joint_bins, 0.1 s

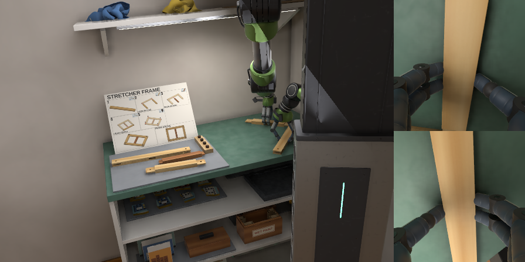R joints -39 15 76 22 -62 139, 464 130 19, -2 -7 -100, -27 -96 8, 32, tips 0 -24 144, 12 25 146, -12 25 146. L joints 0 32 49 12 -46 158, 698 207 18, -7 2 -100, 96 -27 -7, 32, tips 0 24 144, 12 -25 146, -12 -25 146. Torso joints 746. Base. Camera -980 188 662, 90 22 -38, 21 -97 -9

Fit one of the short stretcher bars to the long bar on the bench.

128 128 128 128 128 128 35 128 128 128 128 128 128 128 128 128 126 127 130 126 128 131 35 128 128 128 128 128 128 128 128 128 128 128 128 128
